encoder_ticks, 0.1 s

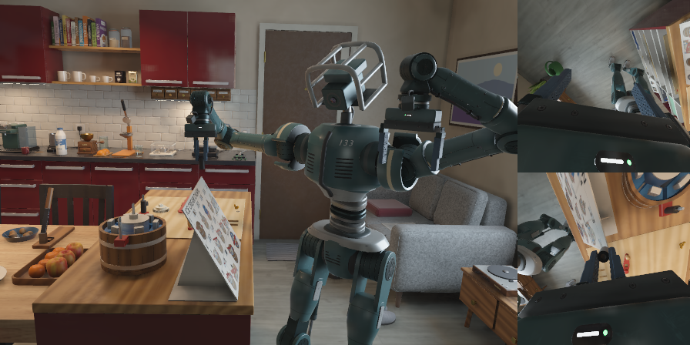R joints 78 84 -44 112 -73 115 -8, 338 -398 339, 8 12 -99, 66 -75 -4, 19. L joints 155 67 -117 108 -56 115 -137, 322 339 425, 0 0 -100, 0 -100 0, 110. Torso joints 482. Base. Camera 1183 675 564, -72 -67 -20, -69 73 3
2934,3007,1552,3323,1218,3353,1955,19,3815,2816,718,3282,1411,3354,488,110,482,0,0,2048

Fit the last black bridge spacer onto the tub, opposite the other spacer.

3021,2927,1449,3271,1152,3351,2067,8,3814,2813,719,3277,1412,3356,487,110,480,0,0,2048
